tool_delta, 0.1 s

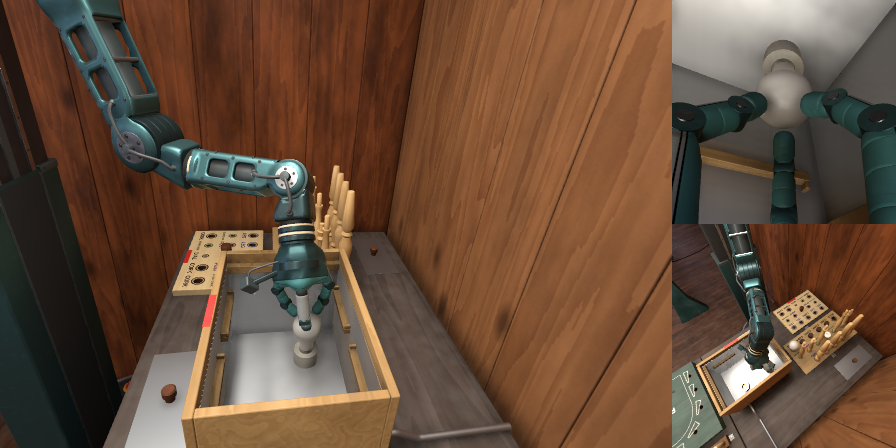R -22 430 501, 12 99 11, -11 -9 99, 30, tips 0 -24 152, 20 12 152, -20 12 152. Base. Camera 557, 3 44 90, 100 -8 0

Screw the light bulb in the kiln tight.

R500500508500500497499t500500500i500500500m500500500 B500500500
